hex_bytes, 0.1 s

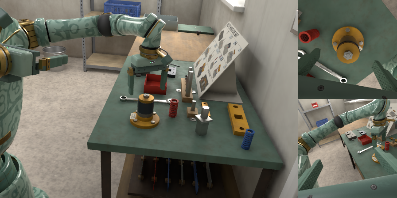R -239 219 587, 29 21 93, 95 3 -31, 110. L 22 402 813, 0 100 1, -90 1 -43, 110. Base. Camera 535, 3 48 88, 100 -7 0

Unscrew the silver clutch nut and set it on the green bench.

80080080080080080000080280985680080080053B800800800
